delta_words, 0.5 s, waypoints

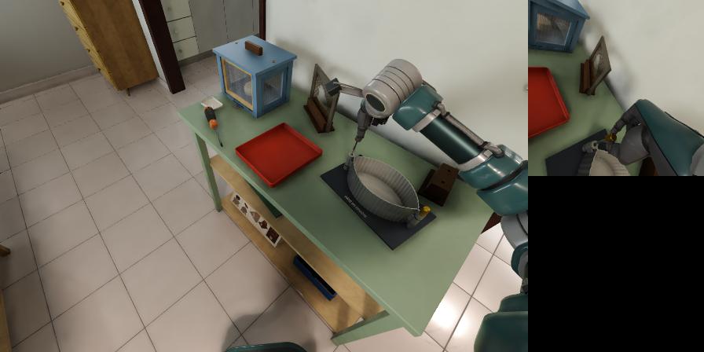R 258 417 487, 5 100 1, 37 -2 93, 5, tips 15 31 124, 16 56 126, 7 45 63, -10 43 56, -22 41 51. Base. Camera 563, 0 78 63, 100 0 0

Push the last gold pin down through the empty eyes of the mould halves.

R right 1 down 13 close 5t501512496i502487495m500500500r500499501l500500500
